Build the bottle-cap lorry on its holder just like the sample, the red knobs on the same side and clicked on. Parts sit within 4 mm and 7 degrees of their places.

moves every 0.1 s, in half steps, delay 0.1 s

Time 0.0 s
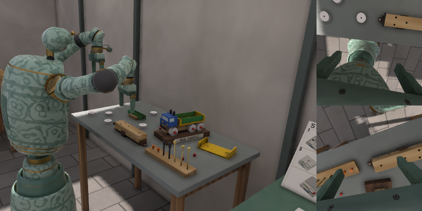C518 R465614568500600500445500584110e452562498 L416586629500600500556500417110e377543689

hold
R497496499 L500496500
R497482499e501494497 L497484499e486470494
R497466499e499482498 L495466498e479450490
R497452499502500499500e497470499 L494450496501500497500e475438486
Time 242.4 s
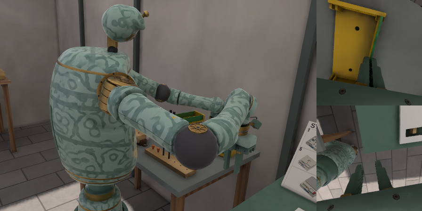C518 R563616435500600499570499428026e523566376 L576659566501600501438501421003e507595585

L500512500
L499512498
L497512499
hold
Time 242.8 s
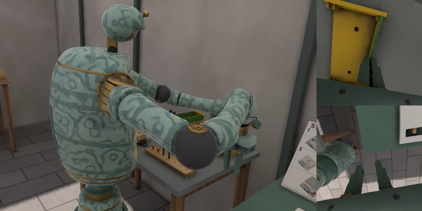C518 R563616435500600499570499428026e523566376 L576661566501600501438501421003e507596584

L500500500
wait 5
L498502501500500500511
hold
hold
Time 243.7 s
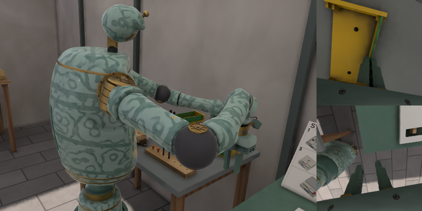C518 R563616435500600499570499428026e523566376 L576661566501600501438501421011e507596584

hold
hold
hold
hold
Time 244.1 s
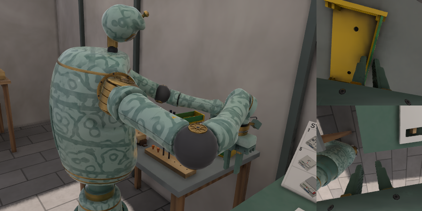C518 R563616435500600499570499428026e523566376 L576661566501600501438501421014e507596584

L498500501
hold
hold
L500498500
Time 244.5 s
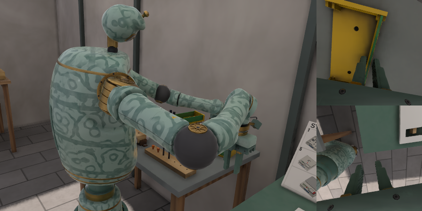C518 R563616435500600499570499428026e523566376 L576661566501600501438501421014e507596584

L499480498
L498456501499498498500
L488432512499486498500
L474420528496472497500
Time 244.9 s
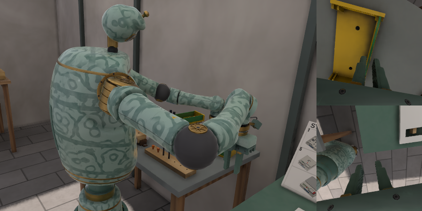C518 R563616435500600499570499428026e523566376 L576655567501600501439501421014e507595586

L452424552496454497500
L431440572496442495500
L419452584497436495500
L414460589497434495500
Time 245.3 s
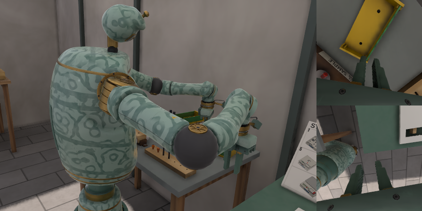C518 R563616435500600499570499428026e523566376 L565640578506600500470501405014e498591602

L414466592497434495500
L413472594497434495503
L413476594500436496500
L411478595500436496500
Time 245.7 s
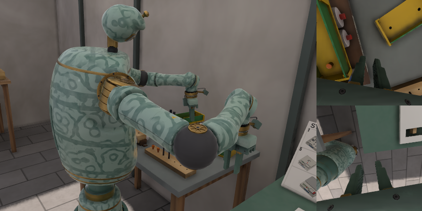C518 R563616435500600499570499428026e523566376 L547633596511599503516501401017e478585620

L411482595502436495500
L410484598502436495500
L410488598502436495500
L410488598505436496500
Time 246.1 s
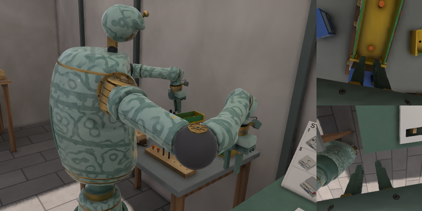C518 R563616435500600499570499428026e523566376 L529629616513599510558501419017e456576630

L409492596505438496500
L409496596505438497500
L407498597505438497500
L407502597507436496503
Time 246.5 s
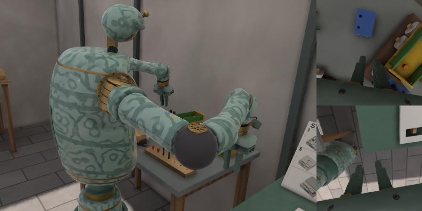C518 R563616435500600499570499428026e523566376 L510627636509598519588501453017e436563632

L407506597508436498500
L406510595507436501500
L408514594507436501500
L408520594509436500500
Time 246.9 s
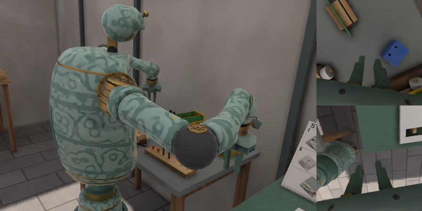C518 R563616435500600499570499428026e523566376 L490628655500597526600501498020e424553629

L409530592509436500500e487494495
L411540586508436503500
L422550576508440503500
L433558564506446504500
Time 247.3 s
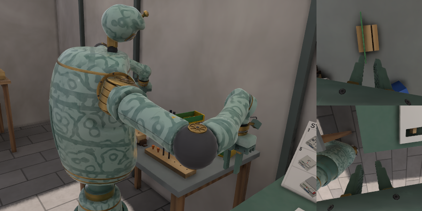C518 R563616435500600499570499428026e523566376 L471635674486595528590500543020e421551628

L454552543505460502500
L472540525504474503500
L487522511
hold
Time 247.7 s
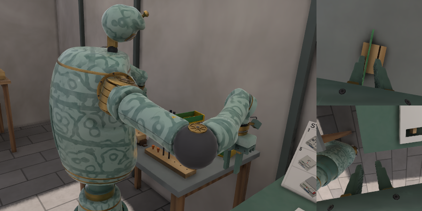C518 R563616435500600499570499428026e523566376 L462644682477594526576500565020e425556630

hold
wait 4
L502502499
hold
hold
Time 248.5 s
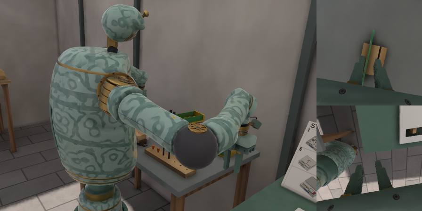C518 R563616435500600499570499428026e523566376 L462644682477594527576500565020e426556630

hold
L499518498
L499534498
L499546498499500498500
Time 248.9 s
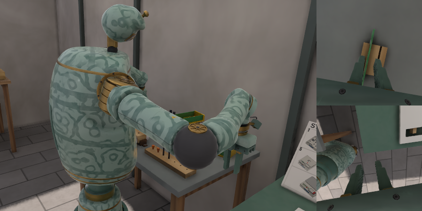C518 R563616435500600499570499428026e523566376 L462647682477594526576500565020e426557630

L500548500
L500542500
L500534500
L500528500
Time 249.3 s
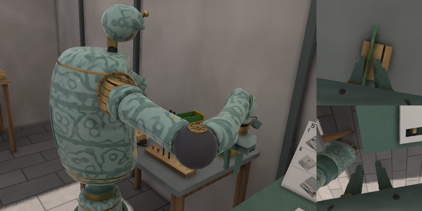C518 R563616435500600499570499428026e523566376 L463655682478594526576500565020e429561631

L499524498
L499514498
L500506500
L500502500
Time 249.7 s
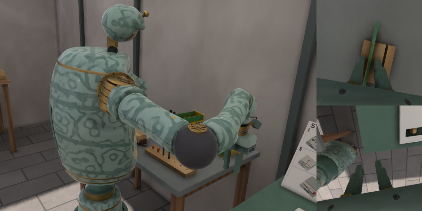C518 R563616435500600499570499428026e523566376 L463659682478594526576500565020e431564631

hold
L499502498500500500480
hold
hold
hold
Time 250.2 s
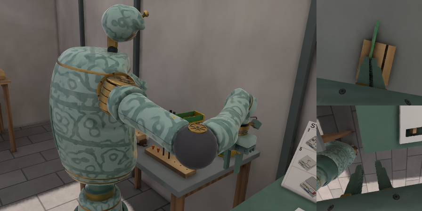C518 R563616435500600499570499428026e523566376 L463659682478594526576500565003e431564631

hold
hold
L500482500
L500464500
L508452494500506500500
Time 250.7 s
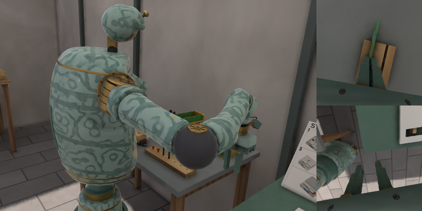C518 R563616435500600499570499428026e523566376 L463658682478594526576500565003e431563631

L520448486500516500500
L543442470500534500500
L566438452497550499500
L581436438498558501500
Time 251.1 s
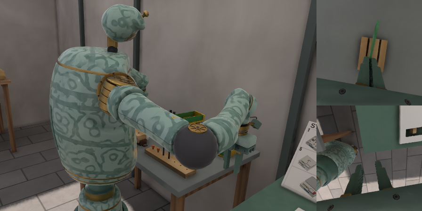C518 R563616435500600499570499428026e523566376 L467647679481594529584500555003e427557630

L589438432500560500500
L593442430500562500500
L594446427497562499500
L596452424497562499500
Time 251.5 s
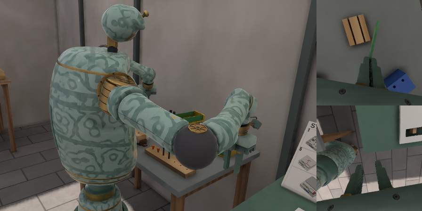C518 R563616435500600499570499428026e523566376 L485634666495594534599500515003e425553630

L598454423498562501500
L600458422498562501500
L601462419500562500500
L601466419500562500500
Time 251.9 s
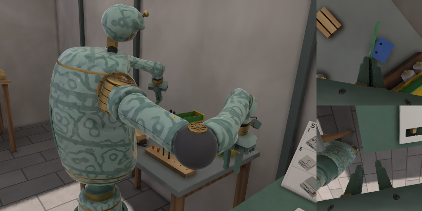C518 R563616435500600499570499428026e523566376 L506624650509595531595501470003e430558631

L600468418500562500500e569544504
L602472417497562499500e578540500
L602476417497562499500
L601482415500562500500
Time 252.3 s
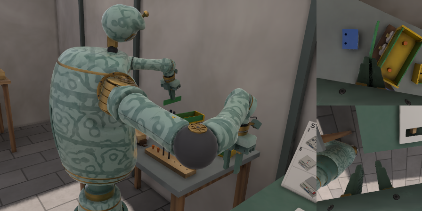C518 R563616435500600499570499428026e523566376 L527617633522595523573500431003e444567632

L600488413500564500500
L600494413500564500500
L600500413499564498500
L600510413499564498500
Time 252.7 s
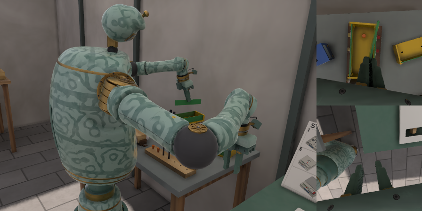C518 R563616435500600499570499428026e523566376 L548614616529595511534500406003e465576628

L599520416500564500500
L595534417502564499500
L590550420501564497500
L582568426501560497500
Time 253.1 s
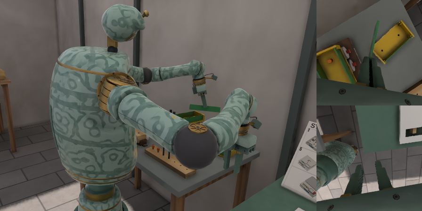C518 R563616435500600499570499428026e523566376 L570618598529596496488500401003e485582617

L571582436499554498500
L556592450501544497500
L540594465501536497500
L525578479502524499500
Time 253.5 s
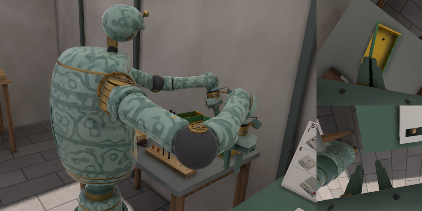C518 R563616435500600499570499428026e523566376 L585633584525595484450499414003e500588602

L514554488502514499500
L505530497
hold
hold
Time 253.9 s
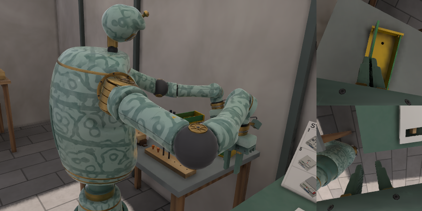C518 R563616435500600499570499428026e523566376 L589645581524595481439500421003e504591594

hold
hold
hold
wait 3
L498514501500502500500
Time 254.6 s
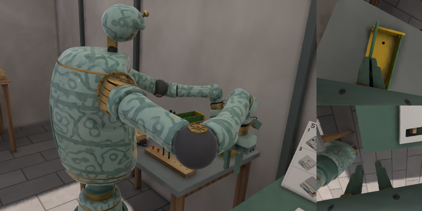C518 R563616435500600499570499428026e523566376 L589645581524595482439500421003e504592594

L496528502
L496532502500502500500
L498526501
L500516500
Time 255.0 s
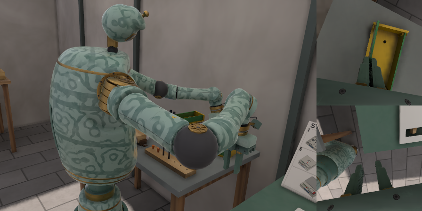C518 R563616435500600499570499428026e523566376 L589650582523595481438500421003e504593593

hold
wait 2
L498502501
L499506498501500502500
L499508498
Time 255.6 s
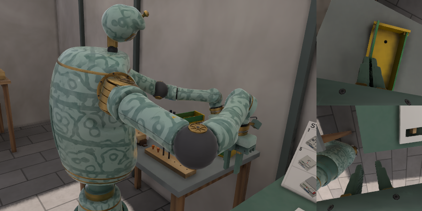C518 R563616435500600499570499428026e523566376 L589652581523595481438500421003e504594592

L499508498
L501506497
L503504496
L503502496
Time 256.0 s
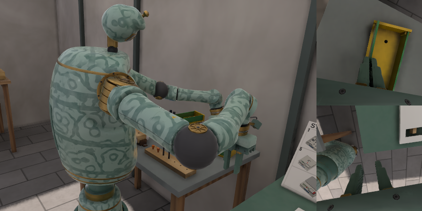C518 R563616435500600499570499428026e523566376 L589653581523596482438500421003e505594591

hold
L500500500
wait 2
L500502500
L500504500499500498500
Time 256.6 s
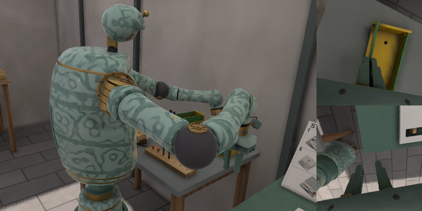C518 R563616435500600499570499428026e523566376 L589653581523596482438500421003e505593590

L498506501498500496500
L498508501498500496500
L498508501496500497500
L498508501
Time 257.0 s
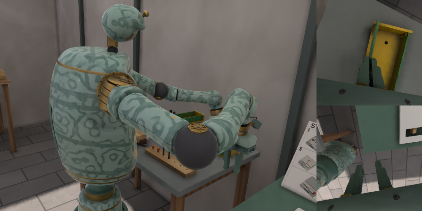C518 R563616435500600499570499428026e523566376 L589654581524595481438500421003e504594591

L498508501499500498500
L500510500
L500510500
L499512498
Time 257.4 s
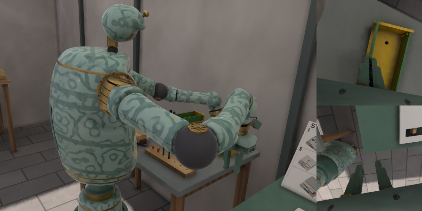C518 R563616435500600499570499428026e523566376 L589656581525595480438500421003e504595591

L497512499
L498512501
L498512501
L500512500
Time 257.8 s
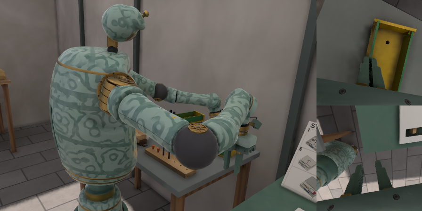C518 R563616435500600499570499428026e523566376 L589658581525595480438500422003e504596590

L500512500
L500512500
L497510499
hold
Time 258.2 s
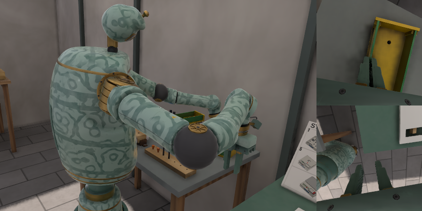C518 R563616435500600499570499428026e523566376 L589660581525595480438500421003e504596589

L498500501
hold
L500500500
hold
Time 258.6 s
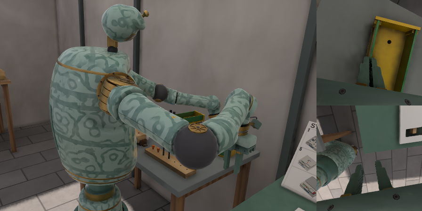C518 R563616435500600499570499428026e523566376 L589661581526595480438500421003e504597589

hold
hold
L500500500500500500511
hold
hold
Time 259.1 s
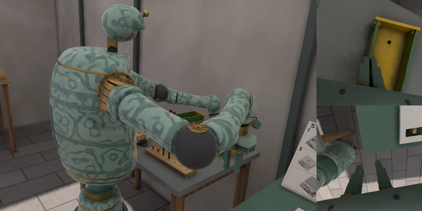C518 R563616435500600499570499428026e523566376 L589661581525595480438500421005e504596589

hold
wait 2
L497488499
L497472499
L497452499
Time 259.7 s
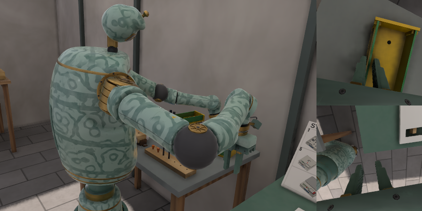C518 R563616435500600499570499428026e523566376 L589660581525595480438500422014e504596589

L496442495500500500540
L482464478501500502540
L470496461502500504540
L469514460502500504540
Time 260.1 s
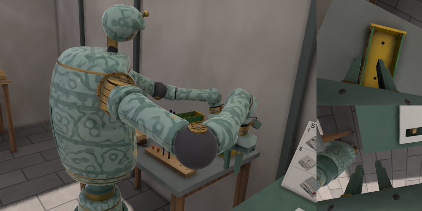C518 R563616435500600499570499428026e523566376 L588650579525595480438500421047e502595594

L478512473501500502540
L487506486500500500525
hold
hold
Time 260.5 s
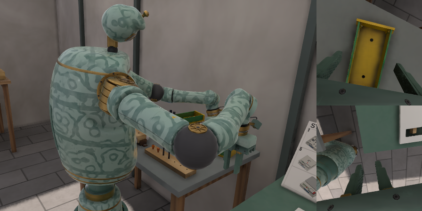C518 R563616435500600499570499428026e523566376 L583652573524595482438500421110e499598595

hold
L500520500
L500540500
L500546500
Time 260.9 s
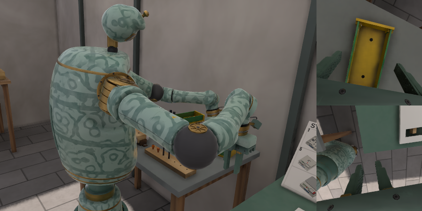C518 R563616435500600499570499428026e523566376 L583653573524595481438500421110e499599595

L500540500
L501536502500500500500
L501534502
L500530500
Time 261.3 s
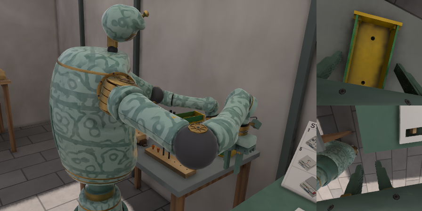C518 R563616435500600499570499428026e523566376 L583662573524595481438500421110e499601592

L498528501500500500500
L497518499
hold
hold
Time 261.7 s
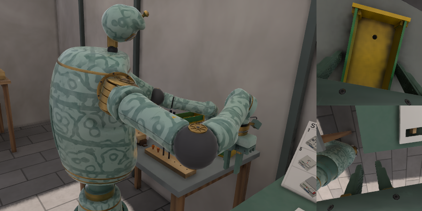C518 R563616435500600499570499428026e523566376 L583667573524595481438500422110e500603590

hold
L500500500500500500460
L500500500500500500460
L500500500500500500460
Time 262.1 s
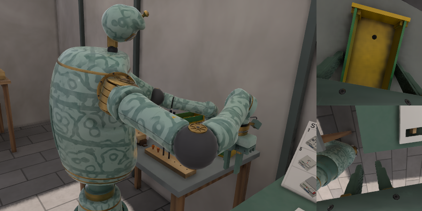C518 R563616435500600499570499428026e523566376 L583667573524595481438500421092e499603590

L498502501500500500490
L498502501500500500490
L498502501500500500490
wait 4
L500484500
L500464500
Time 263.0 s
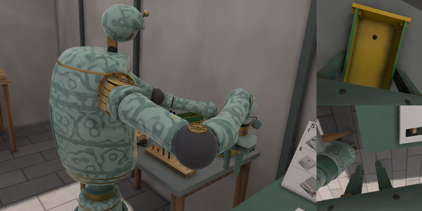C518 R563616435500600499570499428026e523566376 L583667573524595481438500422091e499603590

L502446499
L499438498
L499416498
L500396500
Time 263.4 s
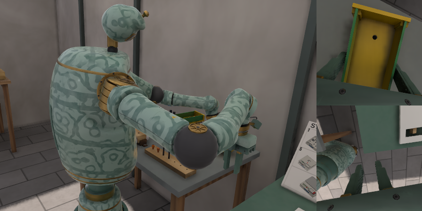C518 R563616435500600499570499428026e523566376 L583657573524595481438500421091e499600593

L500380500
L498374501
L497378499
L500390500
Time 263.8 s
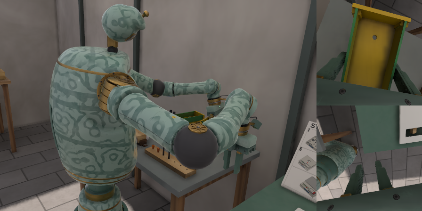C518 R563616435500600499570499428026e523566376 L583634573524595481438500421091e500591599

L500416500
L500444500
L499472498
hold
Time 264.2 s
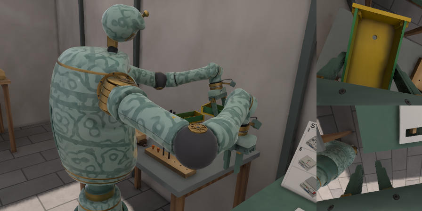C518 R563616435500600499570499428026e523566376 L583616573524595481438500421091e503583601

hold
hold
B497500504
B488501515
B475501530
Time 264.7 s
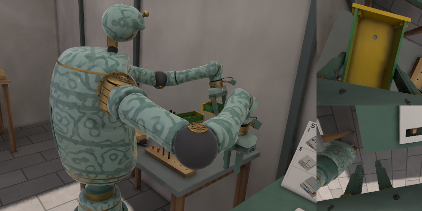C518 R563616436500600499570499429026e523566376 L583615573523595481438500421091e503582601

B462501546
B451501559
B444501567
B440501572
